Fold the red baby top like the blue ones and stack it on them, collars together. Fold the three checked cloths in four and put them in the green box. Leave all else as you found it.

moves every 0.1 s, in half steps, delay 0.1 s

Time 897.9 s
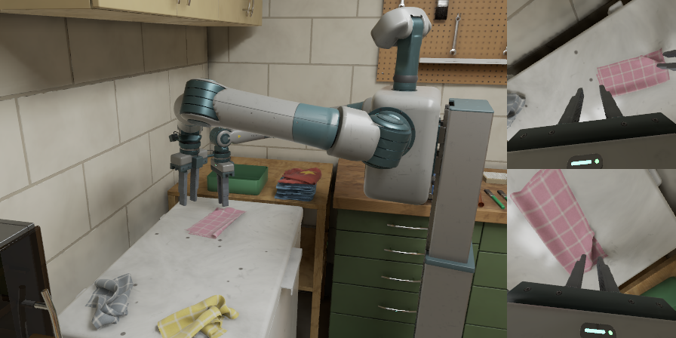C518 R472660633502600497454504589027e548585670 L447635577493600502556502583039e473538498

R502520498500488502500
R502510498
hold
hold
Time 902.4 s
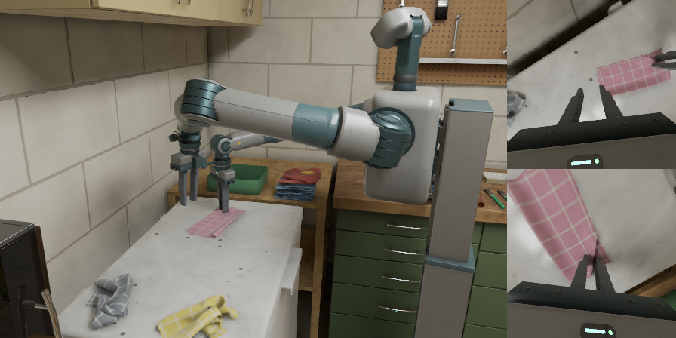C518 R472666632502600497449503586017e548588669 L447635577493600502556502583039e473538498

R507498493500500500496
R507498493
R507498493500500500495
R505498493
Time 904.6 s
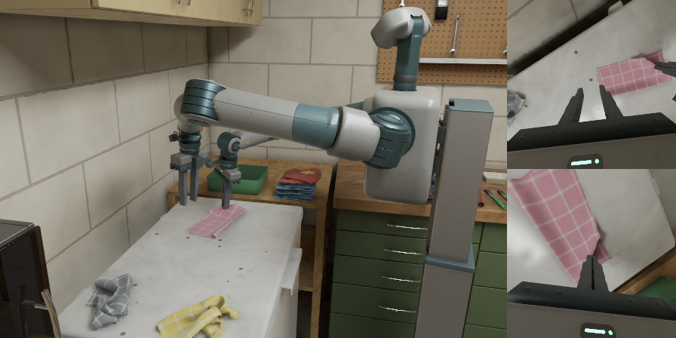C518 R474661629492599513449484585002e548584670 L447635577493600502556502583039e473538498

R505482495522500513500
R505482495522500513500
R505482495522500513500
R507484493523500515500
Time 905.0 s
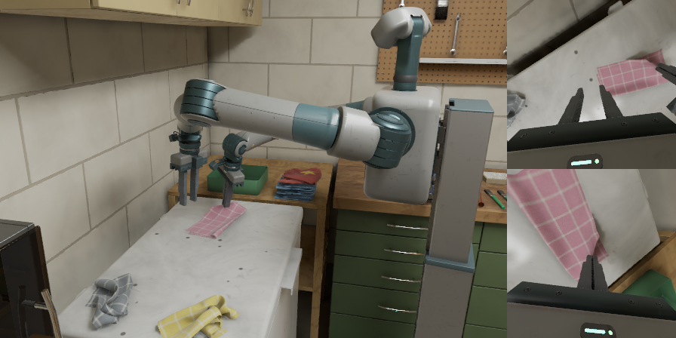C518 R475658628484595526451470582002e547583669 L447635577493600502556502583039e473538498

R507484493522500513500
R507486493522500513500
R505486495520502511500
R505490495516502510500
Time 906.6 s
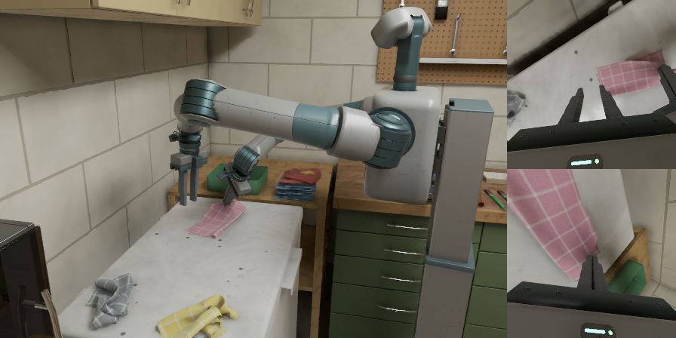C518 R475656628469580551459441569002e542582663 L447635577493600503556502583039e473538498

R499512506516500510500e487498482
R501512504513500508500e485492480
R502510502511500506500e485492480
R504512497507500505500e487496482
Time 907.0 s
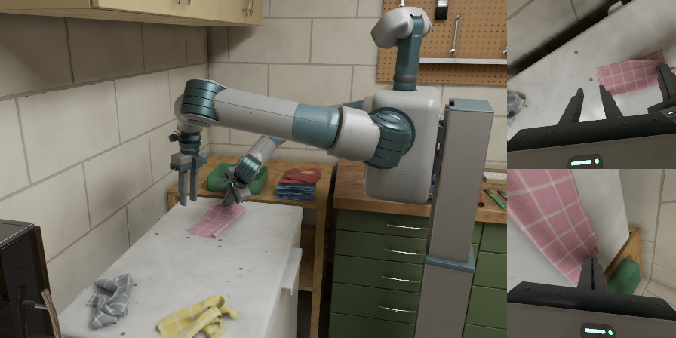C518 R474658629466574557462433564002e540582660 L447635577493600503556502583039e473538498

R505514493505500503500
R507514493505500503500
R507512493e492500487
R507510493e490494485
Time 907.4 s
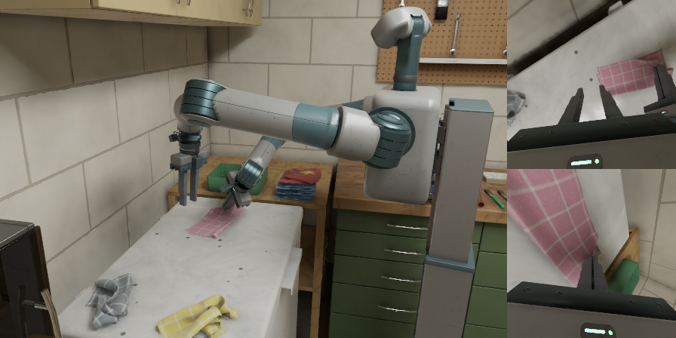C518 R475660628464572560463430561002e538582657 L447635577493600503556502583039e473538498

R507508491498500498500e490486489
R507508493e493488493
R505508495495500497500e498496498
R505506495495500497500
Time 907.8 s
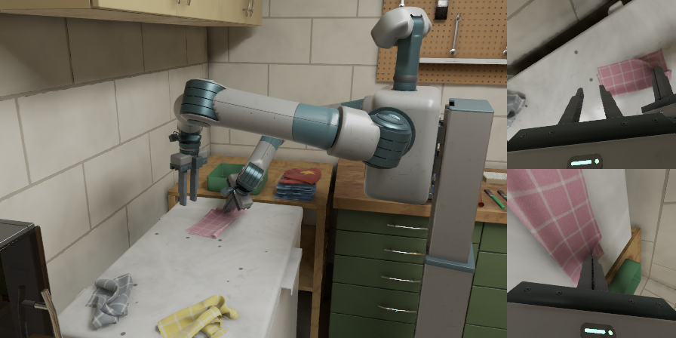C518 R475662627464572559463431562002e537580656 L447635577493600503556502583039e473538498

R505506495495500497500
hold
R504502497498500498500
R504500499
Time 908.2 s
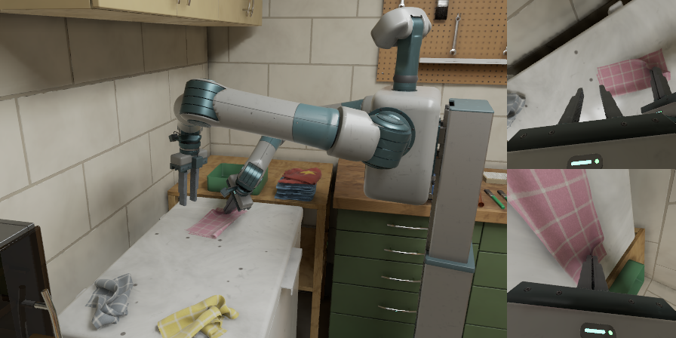C518 R476664626466574558462433563002e537580656 L447635577493600503556502583039e473538498

hold
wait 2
R502494500500500502500
R502492500502500502500
R500486502505500503500
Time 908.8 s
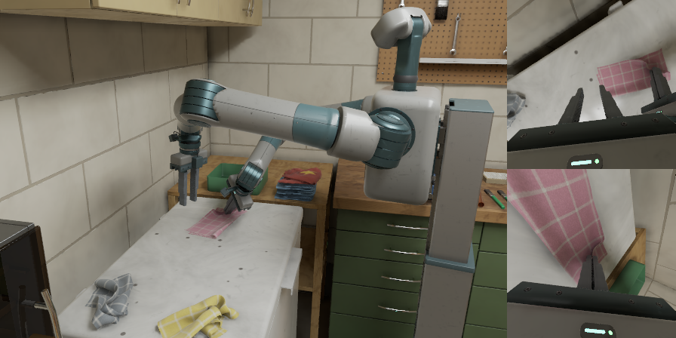C518 R476664626466574557462433564002e537580656 L447635577493600503556502583039e473538498

R500484502505500503500
R499486504505500505500
R499490506505500505500
R496494511
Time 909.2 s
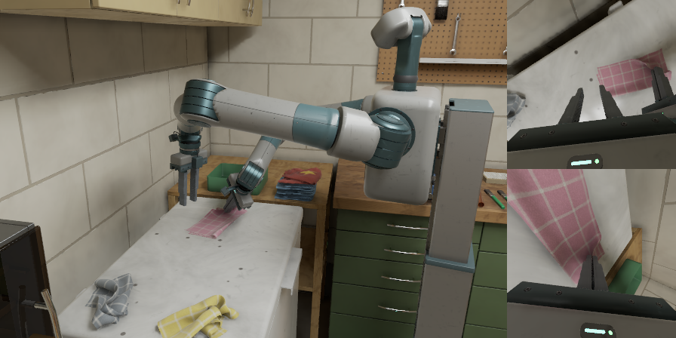C518 R476662626464572559463431562002e536580656 L447635577493600503556502583039e473538498

R492496515
R491498518500500500500
R491500518498500498500
R494502515493500495500
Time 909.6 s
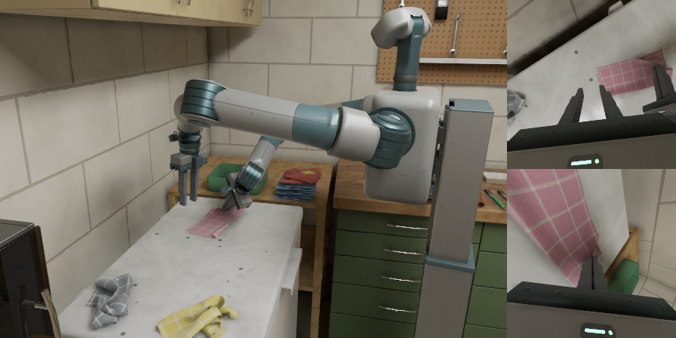C518 R474661629463571560464430561002e537579656 L447635577493600503556502583039e473538498

R496502511489500494500
R499506506484500490500
R500508502482500489510
R500506502482500491505
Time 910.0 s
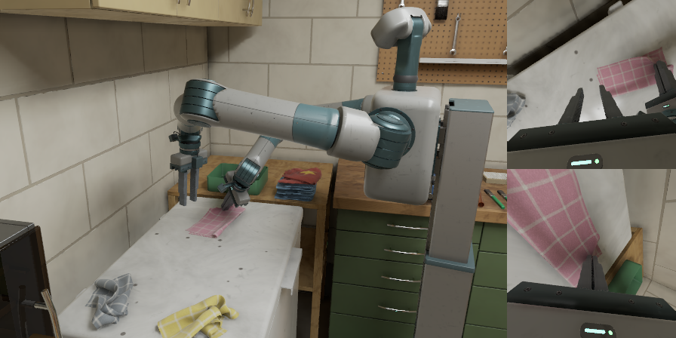C518 R473662631466575556461434565002e538578659 L447635577493600503556502583039e473538498

R500502502485500492497
R500500502487500492500
R501498504487500494506
R501498504489500494500
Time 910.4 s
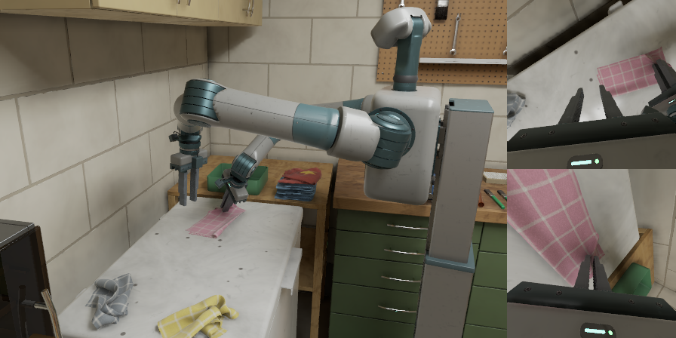C518 R473663631470582549458443571008e540578662 L447635577493600503556502583039e473538498

R499496504489500496504
R498494502491498493500
R499494504491500495500
R501494504493500495500
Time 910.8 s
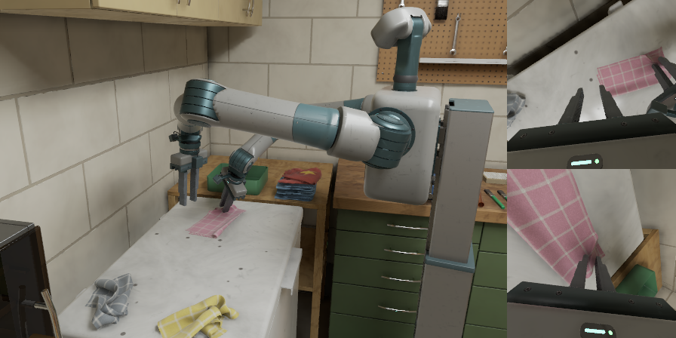C518 R472663632473586544456449574018e542577664 L447635577493600503556502583039e473538498

R501496504493500497500
R502496502
hold
hold
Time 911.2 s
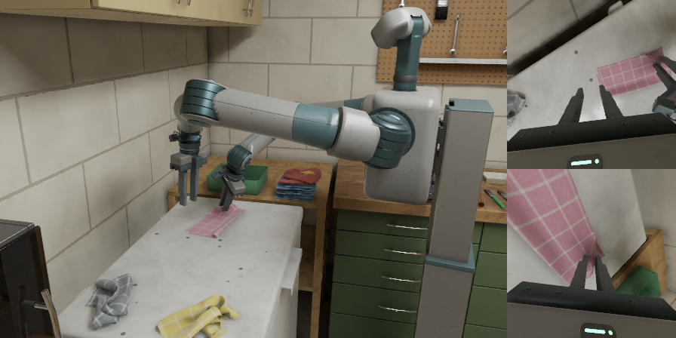C518 R472662632476588540455453576018e543576666 L447635577493600503556502583039e473538498

R502496500498502500503 L502496489
R502494500496504499504 L505492479500498498500
R504490499492508499500 L506488463499496496500
R504488499489510498500 L506484450499494496500
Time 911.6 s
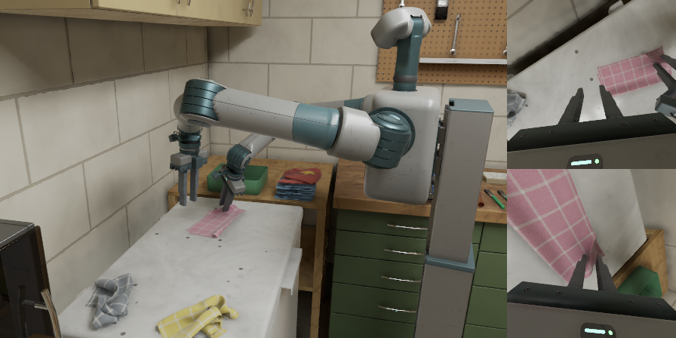C518 R472662632476589539455454577022e543576666 L447634576493600502555502583039e473538497

R506484499488512498500 L508482438497492494500
R504484499485514496503 L511482429497492494500
R506486499483514497500 L512482421497492492500
R506488501483516497500 L513484417497492492500
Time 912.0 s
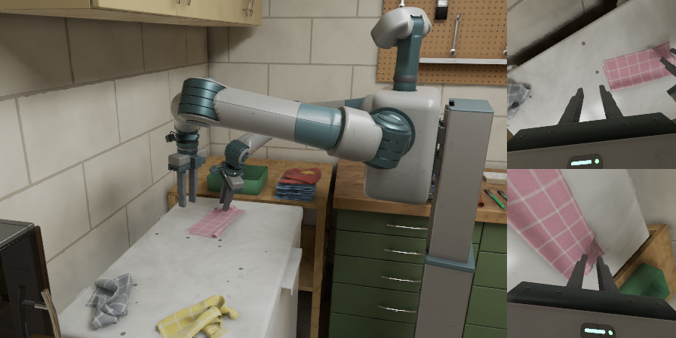C518 R473660632480592535460460582025e544576668 L448632567496600501552501585039e474536488

R506492501483516497500 L515488413499490494500
R506494499484520499500 L516490410499488496500
R506496499486524498500 L519490402500484498500e517490416
R508496501488526498504 L520490398498482498500
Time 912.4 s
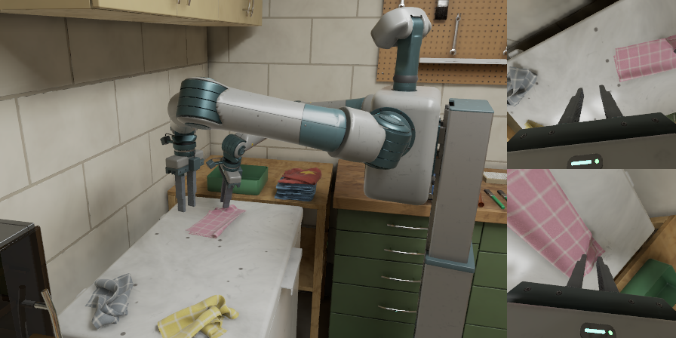C518 R473659632485595527467469589025e546576670 L450630552499600501547500588039e475535474

R508498501488528498500 L523490391498480498500
R508498501488528498500 L525492387498480498500
R508498501486528500500 L526492383500478500500
R506496501488528500500 L530494380500478500500
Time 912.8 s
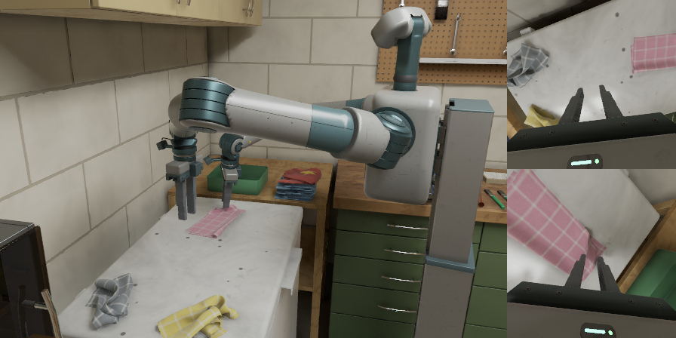C518 R474659632490597522482477596029e547577670 L453629534500600500537500593039e480534458

R508496501488528500500 L530494380500480500500e549530385
R506496499488528498503 L532494380498480498500e553536388
R508498501486528498500 L530494382498480498500e557536396
R506500501486528498500 L529496386498480498500e560528406
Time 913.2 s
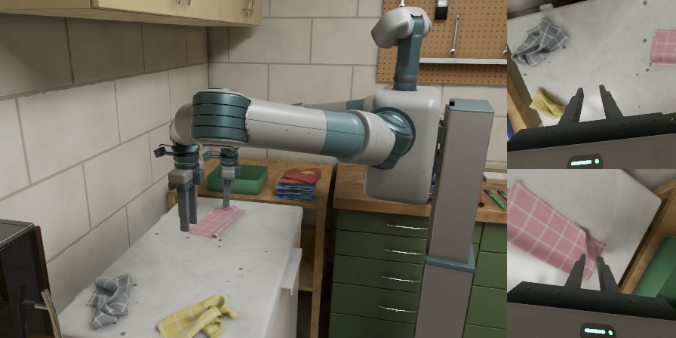C518 R475658632493599516498484599033e548579671 L457628514500600501526499597039e489537437

R509498503486528498500 L528496394498480500500
R507498503488528498500 L529496400498480500500
R506498501490528500500 L528496409500480500500
R506500501490526500500 L525496415500480500500e558544434
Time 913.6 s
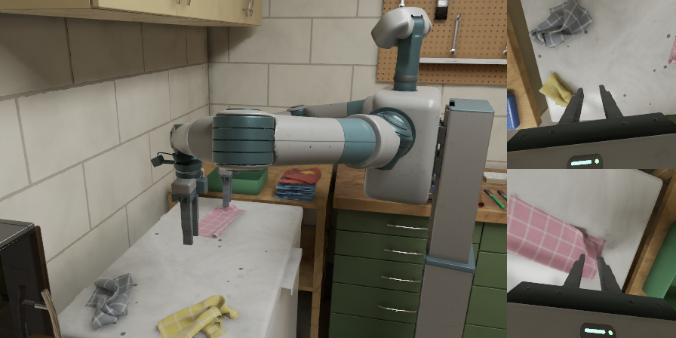C518 R476658632497600508514492599032e549580673 L462627495500600500514500599039e500543420

R506504499492522499500 L524500421500482498500
R504506501494518499500 L521502428498482498500
R504512501496516499500 L520504434498482500500
R504516501496516499500 L521506438498484500500
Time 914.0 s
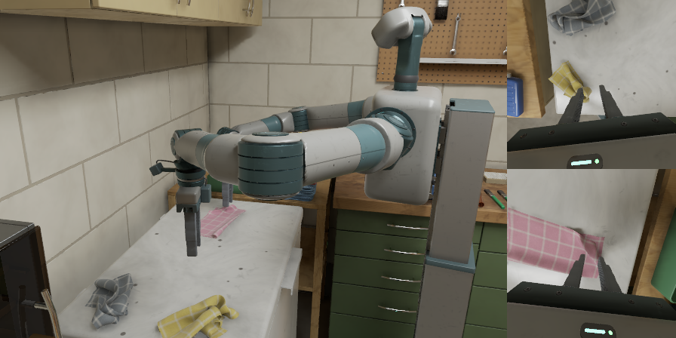C518 R476659632498600504528497596032e550582673 L465628481500600501503499600039e510550409

R504516501496516499500 L520506446498484500500
R504516501496514499500 L517506453498486500500
R502512502498510498500 L513506466500488500500
R502510502498508498500 L510504476500492500500
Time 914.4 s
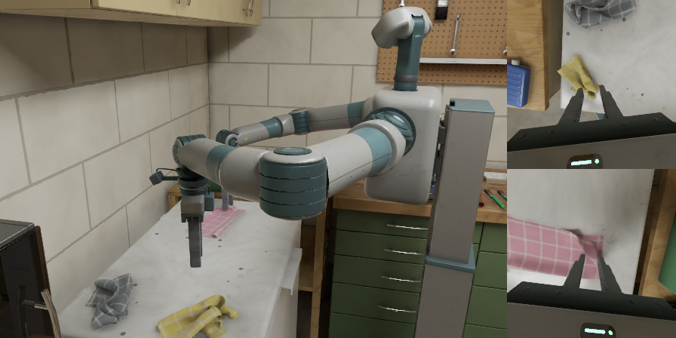C518 R476662632499600502537499593032e551584673 L468629471500600500493500600039e518555403

R502506500 L508502487
hold
hold
hold
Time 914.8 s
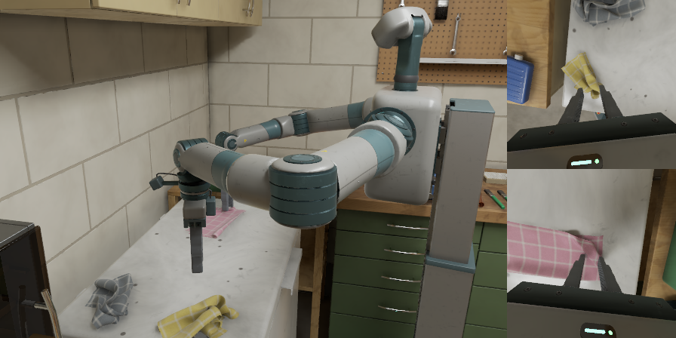C518 R476663632500600501540499592032e551585673 L469630468500600500490500599039e521556401

hold
hold
hold
L505496503
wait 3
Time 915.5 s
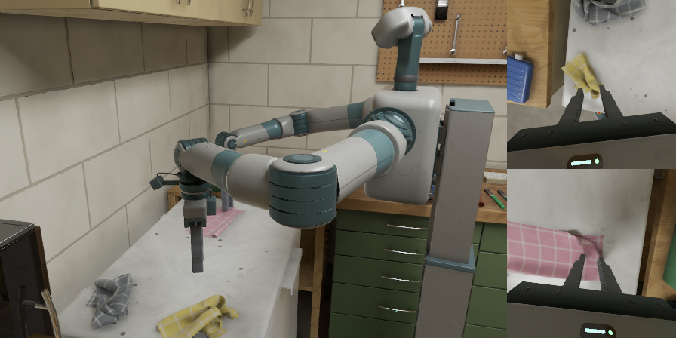C518 R476663632500600501540499592032e551585673 L469630468500600500490500599039e521556401

hold
R506502501
R512512498
R514518496
R510516496
R504510499500500500503
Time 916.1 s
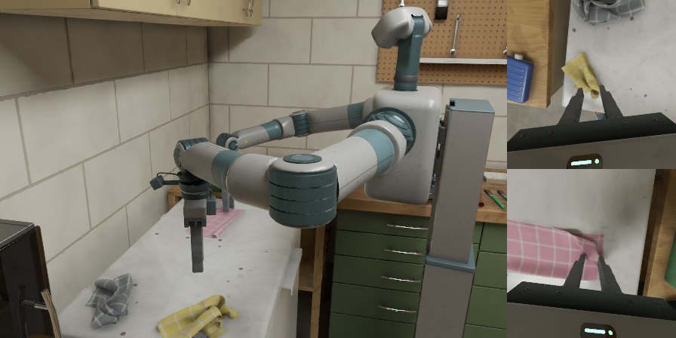C518 R478665632500600501540499592032e551586673 L469630468500600500490500599039e521556401

R502506502500500500503
R502506502
R504506501500500500497
R502506500500500500490
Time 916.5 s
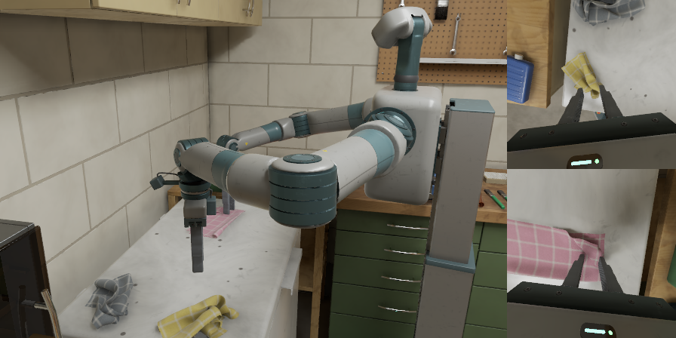C518 R478666632500600501540499592035e551587673 L469630468500600500490500599039e521556401

R501506496
R499506492498500500490
R498504490498500500490
R498504490498500502493
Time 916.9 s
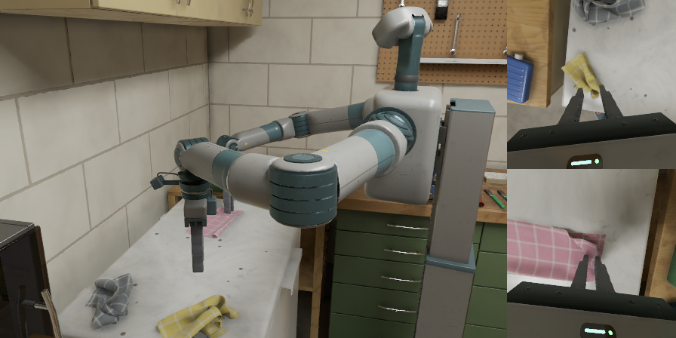C518 R478666632500600501540499592016e551587672 L469630468500600500490500599039e521556401

R500504490
R500504490500500502492
R500504488
R498504490500500500495
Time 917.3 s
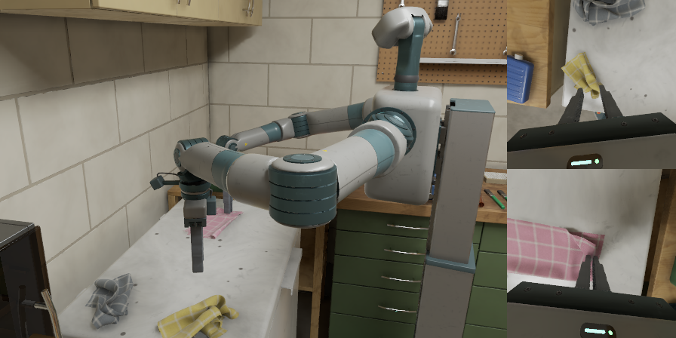C518 R477666630500600501540500592006e550587672 L469630468500600500490500599039e521556401

hold
hold
hold
hold
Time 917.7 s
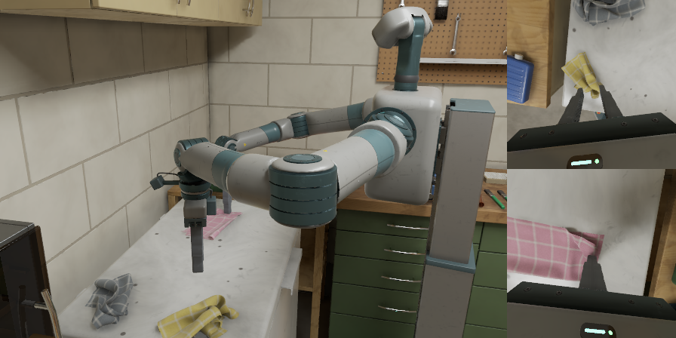C518 R476666629500600501540499592000e549587671 L469630468500600500490500599039e521556401

R504502499498500500500
R504500499
R504498499498502500500
R502498502
R501498504
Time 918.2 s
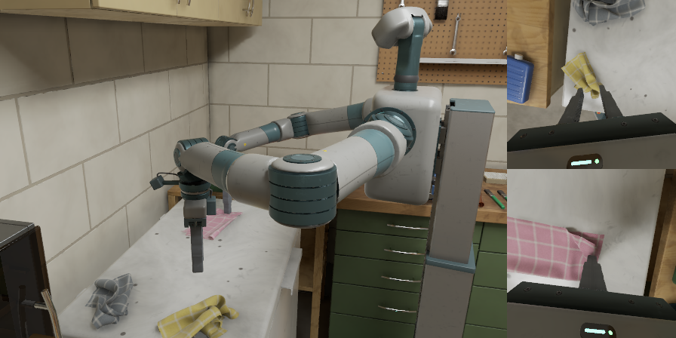C518 R476666629500600500540500591000e550587671 L469630468500600500490500599039e521556401

R497496509498500500500
R496496513
R493496517
R493496517
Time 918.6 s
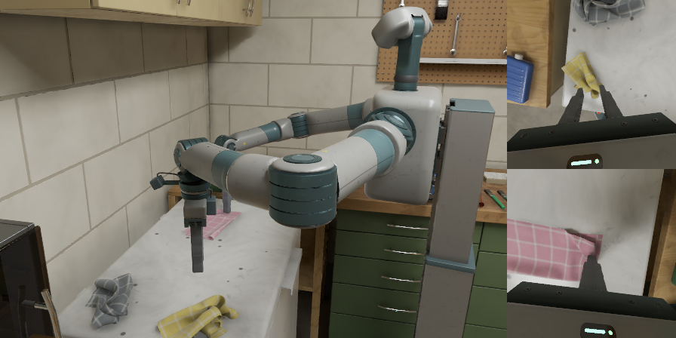C518 R476666630500600499541501591000e550587671 L469630468500600500490500599039e521556401

R494488515
R496480513 L502498500
R496470513
R495464509500500500508
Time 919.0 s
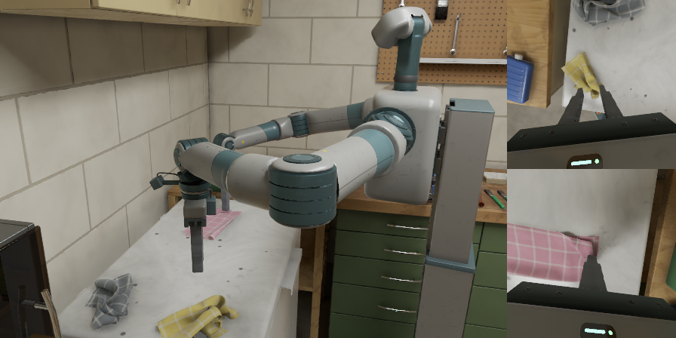C518 R474664632500600499541501591000e550586671 L469630468500600500490500599039e521556401

R496460499
R494456485500500500511
R493454469
R489452455500500502507
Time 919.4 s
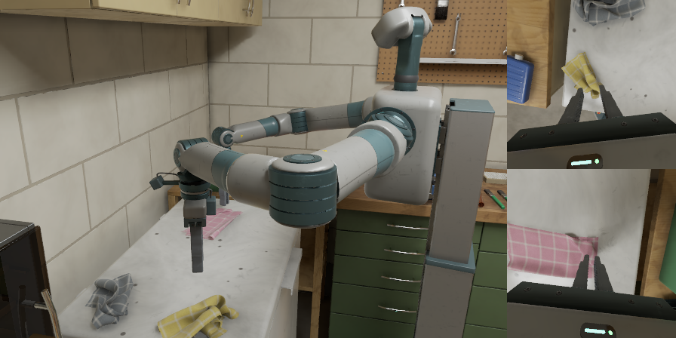C518 R473658632500600499541501591013e549583671 L469630468500600500490500599039e521556401

R489458445
R488466439500500500505
R486478439
R484488440500500500504
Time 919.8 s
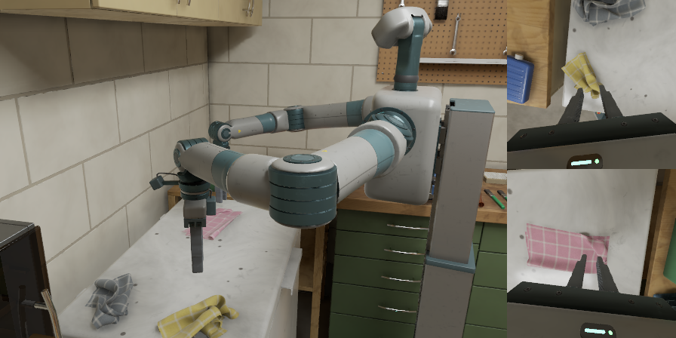C518 R471651623500600499541501591025e545580668 L469630468500600500490500599039e521556401

R482498440
R480500438500500500505
R478502437
R477504433500500500505
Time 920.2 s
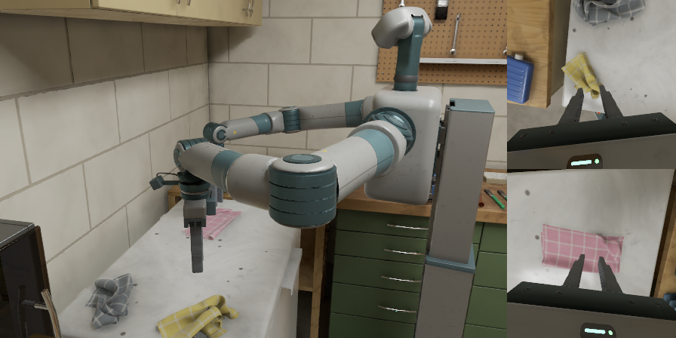C518 R467651612500600499541500591034e539579660 L469630468500600500490500599039e521556401

R475508431
R475512429500500502503
R473514431
R476514435
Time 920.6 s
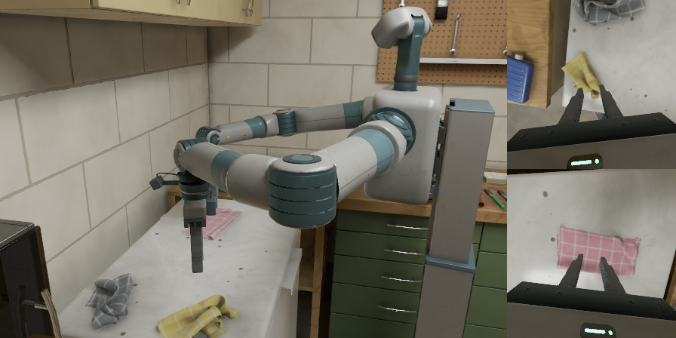C518 R462653600500600500541500591042e533580650 L469630468500600500490500599039e521556401

R479514447
R486512460
R492508477
R496502490498500500503
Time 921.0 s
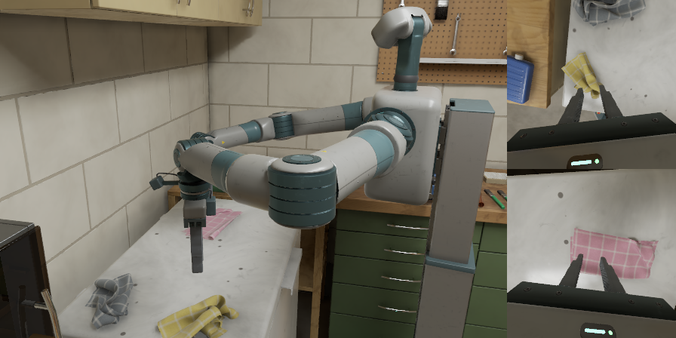C518 R458655591500600500541500591042e529581640 L469630468500600500490500599039e521556401

hold
hold
hold
hold
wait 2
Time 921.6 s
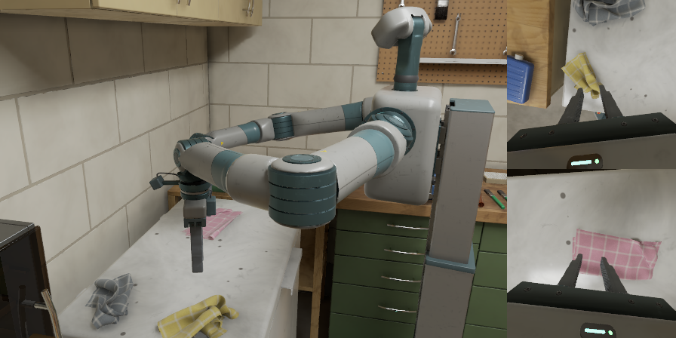C518 R458655591500600499541501591045e529582639 L469630468500600500490500599039e521556401

hold
hold
R504498501
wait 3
R500500498
R499504494502500502497
R496510486
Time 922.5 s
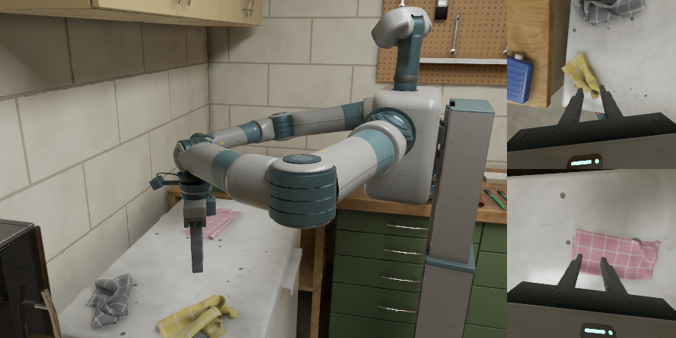C518 R458656591500600499541501591045e529582639 L469630468500600500490500599039e521556401

R495514483
R493518483
R494520485
R496522488500498500500
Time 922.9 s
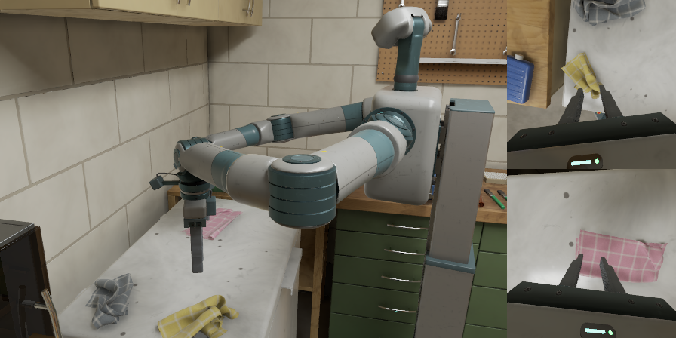C518 R456658588500600500541500591042e528583636 L469630468500600500490500599039e521556401

R499522492
R501520496
R502518498
R502514500
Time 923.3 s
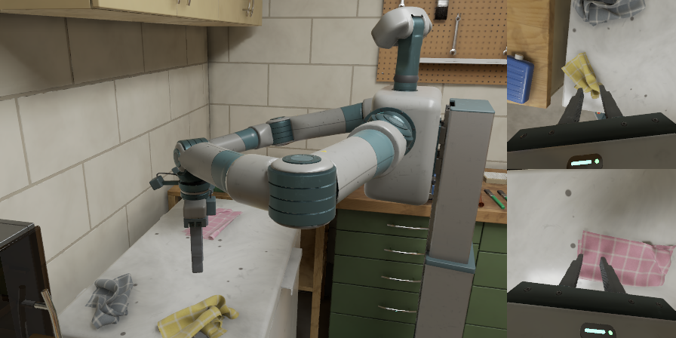C518 R456662586500600500540500592042e527585633 L469630468500600500490500599039e521556401

R502512500
hold
hold
hold
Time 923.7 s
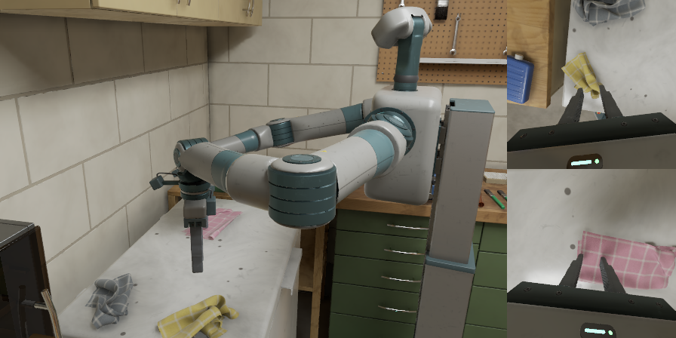C518 R456665586500600500540500592042e527586632 L469630468500600500490500599039e521556401

hold
R502502502
R502508502
R502512502
R504510501
R502508502
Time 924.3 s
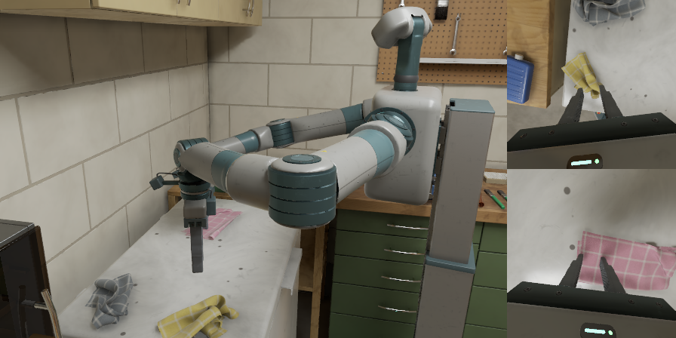C518 R456666586500600500540500592042e527587631 L469630468500600500490500599039e521556401

R502506502500500500497
R502508502
hold
R504506501502500500493
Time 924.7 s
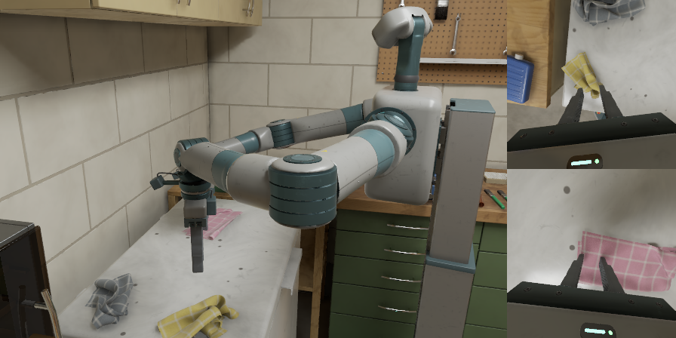C518 R455667586500600500540500592039e527587631 L469630468500600500490500599039e521556401

hold
hold
R505504503
R505504503500500500492
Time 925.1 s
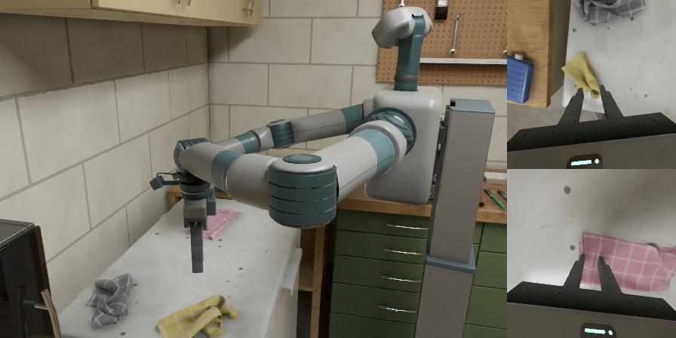C518 R455667586500600500540500592032e527587631 L469630468500600500490500599039e521556401

hold
hold
hold
R505504503502502500491
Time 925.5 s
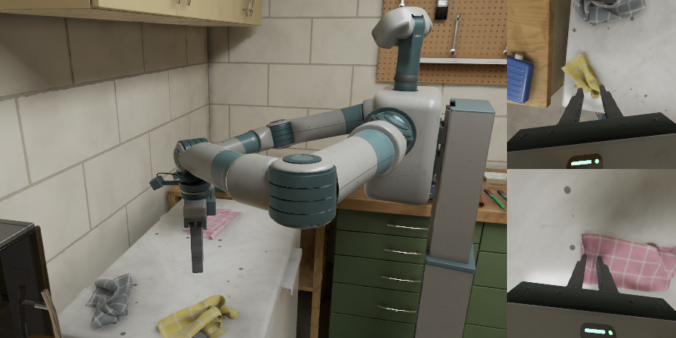C518 R455667586499600500540500592024e527587631 L469630468500600500490500599039e521556401

hold
hold
hold
R503506504500500500493
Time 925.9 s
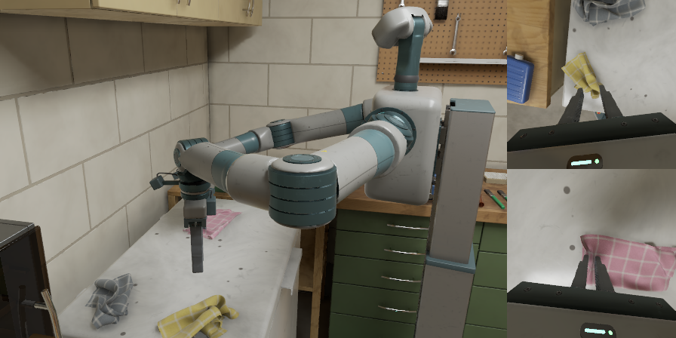C518 R455667586499600500540500591016e527587631 L469630468500600500490500599039e521556401

hold
R504504501
hold
R505504503500500500495
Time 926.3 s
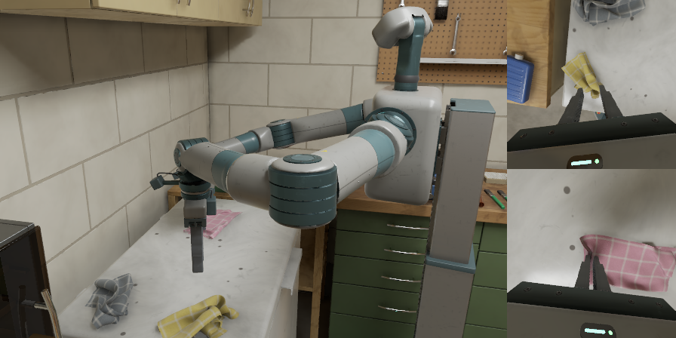C518 R455667586499600500540500591008e527587631 L469630468500600500490500599039e521556401

hold
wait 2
R502504502
hold
hold
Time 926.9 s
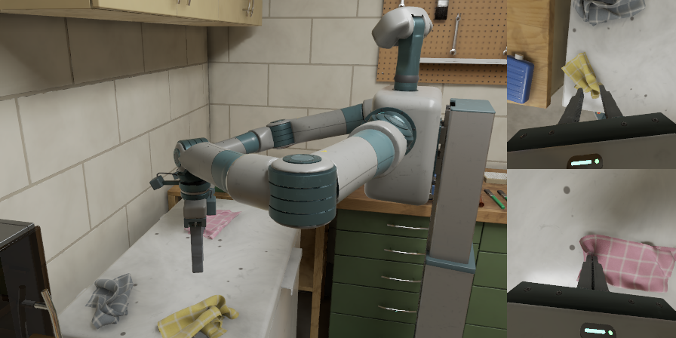C518 R455667586499600500540500592002e527587632 L469630468500600500490500599039e521556401

hold
R502502502
R502498502498500500500
R505492503496500501500
R505484505494500501500
R505476505492500503500
